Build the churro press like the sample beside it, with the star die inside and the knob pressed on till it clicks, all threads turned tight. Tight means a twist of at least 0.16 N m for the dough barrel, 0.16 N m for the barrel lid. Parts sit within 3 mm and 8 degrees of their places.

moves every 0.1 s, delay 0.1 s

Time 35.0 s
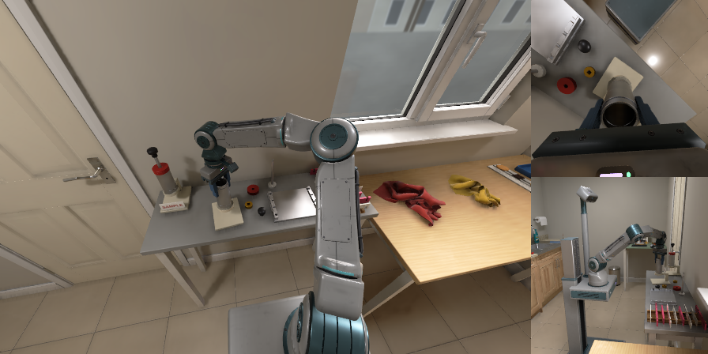C542 R458631374500600500440500420055e539559341

R500500500500555500500
R500500500500560500500
R500500500500561500500
R500500500500561500500
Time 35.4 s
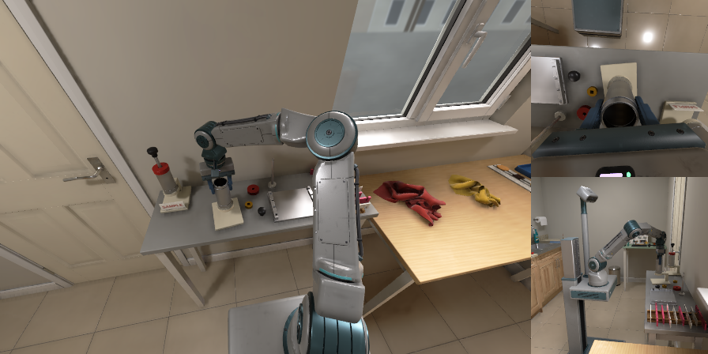C542 R459631374500600500402500480055e536552336

R500500500500560500500e488486486
R500500500500560500500
R500500500500560500500
R500500500500560499500
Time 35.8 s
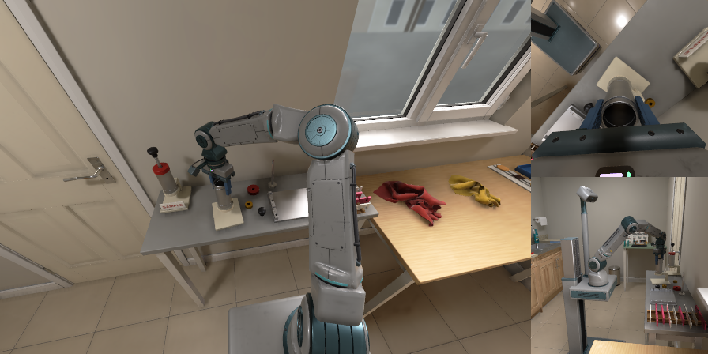C542 R458631374499600500420500561055e530546330

R501500500500560499500
R501500500500560499500
R501500500500560499500e488494489
R501500499500560499500
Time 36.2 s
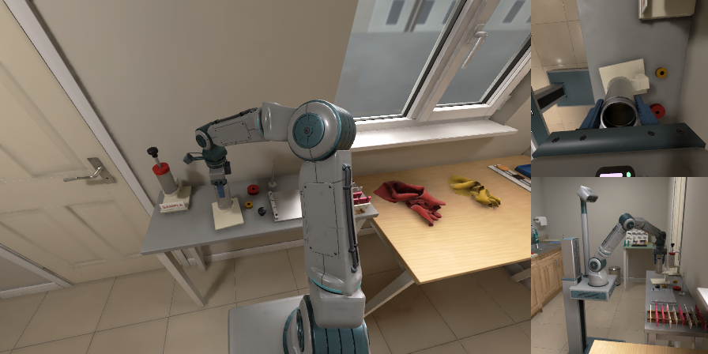C542 R458631375499600500492500600055e525542324

R501500499500560499500
R501500499500560499500
R501500499499560499500
R501501499499560499500
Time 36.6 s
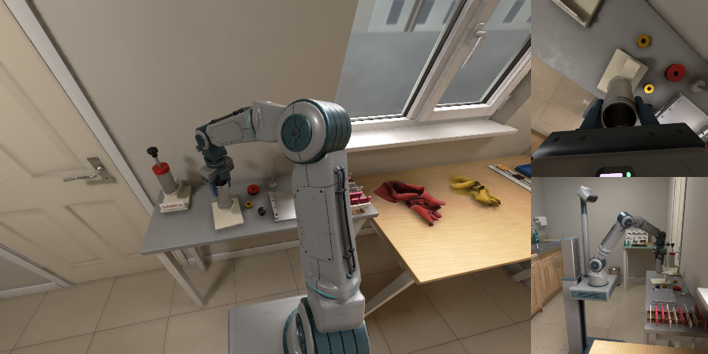C542 R458631375499600501569500572055e520539319

R501501499499560500500
R500501499499560500500
R500501499499560500500
R500501499499560500500
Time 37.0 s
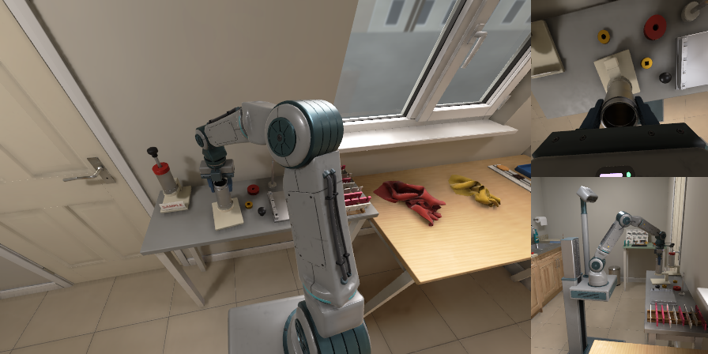C542 R459631375500600501600500496055e514538315

R500501499499560500500e492499495
R500501499499560500500
R500501499500560500500
R499501499500560500500
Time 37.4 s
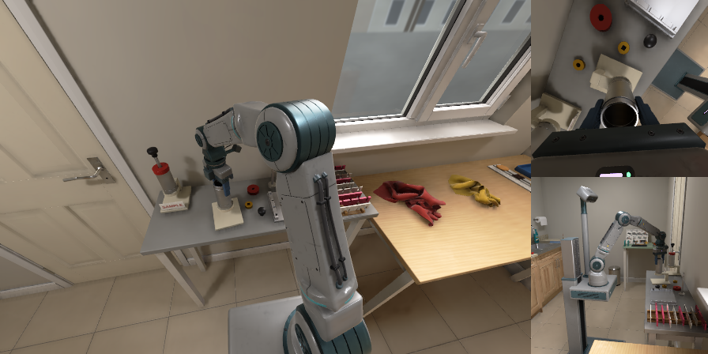C542 R459631375500600501563500423055e510537312

R499501499500560500500
R499501499500560500500
R499501500500559500500
R499501500500552500500
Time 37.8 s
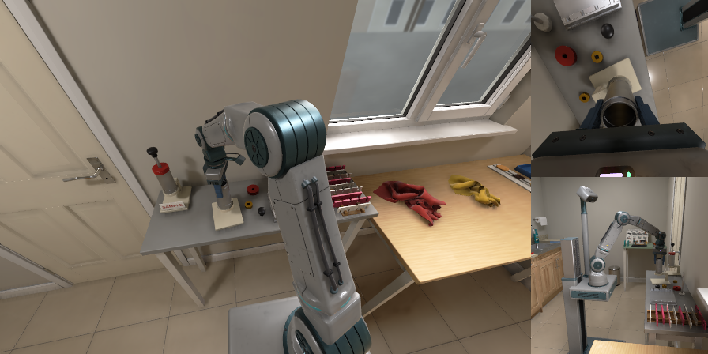C542 R459631375500600500484500401055e506537309

R499501500500542500500
R499501500500524500500
R499501500500509500500
hold
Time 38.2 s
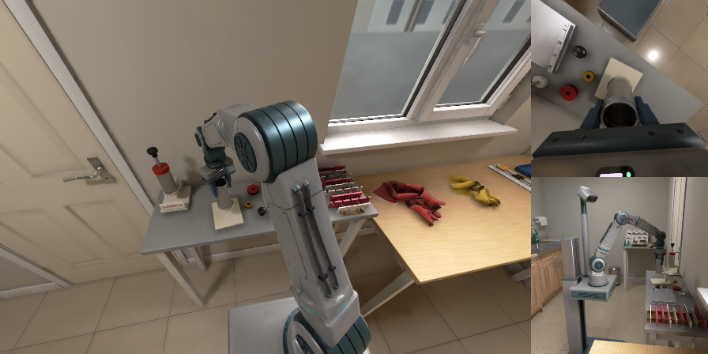C542 R459631374500600500432500427055e503537307

hold
R499501500500500500518
hold
hold
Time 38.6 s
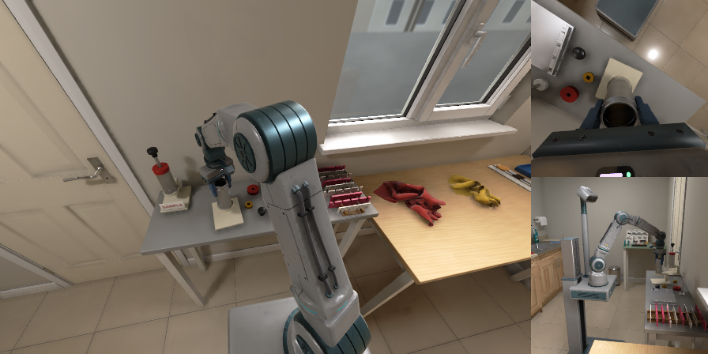C542 R459631374500600500431500428067e503537307

hold
R501499500500497500500
R500499500500485500500
R500500500500470500500e508500506
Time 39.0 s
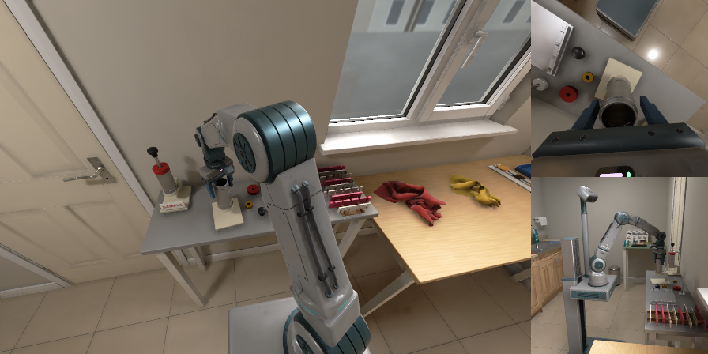C542 R459632374500600500432500427073e503537307

R501500501500455500500
R501500501500446500500
R500500500500442500500
R500500499500441500500
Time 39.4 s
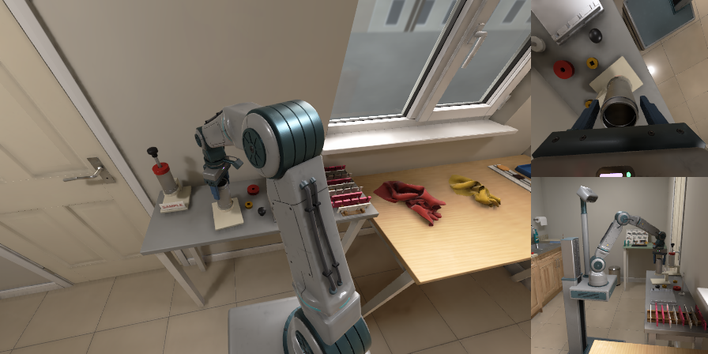C542 R459632375500600501491501400073e507537310

R500500500499441500500
R500500500499441500500
R500500500500441500500
R501500500500441501500
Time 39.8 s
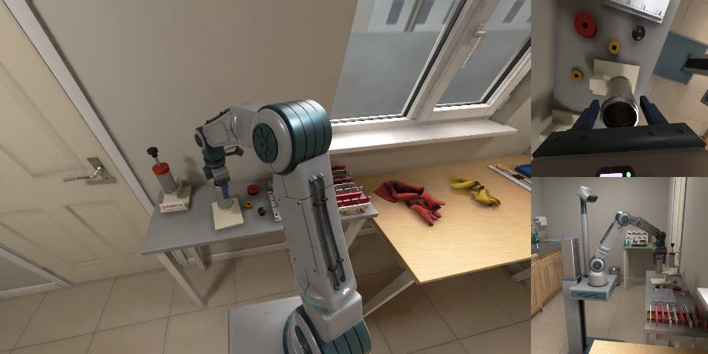C542 R458632374500600500560500420073e510537312

R501500500500441500500e513502510
R500500500500441500500
R500500500500441500500
R500500500500441500500
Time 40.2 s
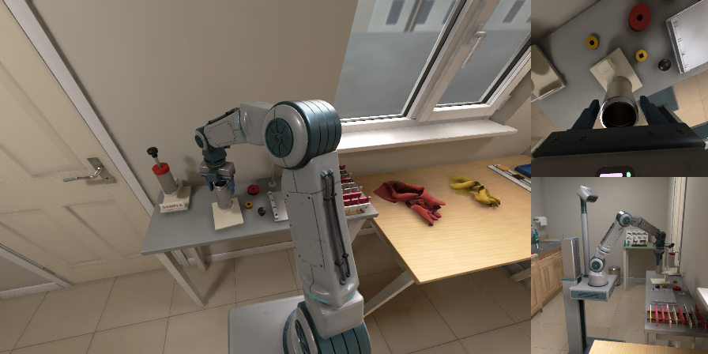C542 R459632374500600501599500490073e515538315

R500500500499441500500
R500500500499441500500
R500500500500441500500
R500500499500441500500
